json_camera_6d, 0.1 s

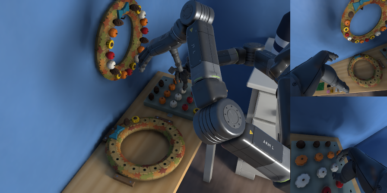R 176 -57 1646, 4 75 66, -30 -62 72, 42, tips 14 18 124, 24 75 126, 6 75 125, -10 40 66, -22 39 59. L 53 -96 1098, 5 75 66, 97 12 -21, 96, tips 15 12 123, 21 -106 124, 4 -106 125, -13 -107 122, -28 -104 102. Base. Camera 1139, -5 -75 -66
{"right": {"position": [0.176, -0.057, 1.646], "rotation": [-0.953, 0.230, -0.198, -0.301, -0.620, 0.725], "gripper": 0.042, "thumb": [0.014, 0.018, 0.124], "index": [0.024, 0.075, 0.126], "middle": [0.006, 0.075, 0.125], "ring": [-0.010, 0.040, 0.066], "little": [-0.022, 0.039, 0.059]}, "left": {"position": [0.053, -0.096, 1.098], "rotation": [0.231, -0.652, 0.723, 0.972, 0.116, -0.206], "gripper": 0.096, "thumb": [0.015, 0.012, 0.123], "index": [0.021, -0.106, 0.124], "middle": [0.004, -0.106, 0.125], "ring": [-0.013, -0.107, 0.122], "little": [-0.028, -0.104, 0.102]}, "base": [0.000, 0.000, 0.000]}

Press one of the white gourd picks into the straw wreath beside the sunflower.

{"right": {"position": [0.182, -0.055, 1.656], "rotation": [-0.955, 0.228, -0.189, -0.292, -0.620, 0.728], "gripper": 0.042, "thumb": [0.015, 0.018, 0.124], "index": [0.024, 0.075, 0.126], "middle": [0.006, 0.075, 0.125], "ring": [-0.010, 0.040, 0.066], "little": [-0.021, 0.039, 0.059]}, "left": {"position": [0.053, -0.096, 1.098], "rotation": [0.231, -0.652, 0.722, 0.972, 0.116, -0.206], "gripper": 0.096, "thumb": [0.015, 0.012, 0.123], "index": [0.021, -0.106, 0.124], "middle": [0.004, -0.106, 0.125], "ring": [-0.013, -0.107, 0.122], "little": [-0.028, -0.104, 0.102]}, "base": [0.000, 0.000, 0.000]}
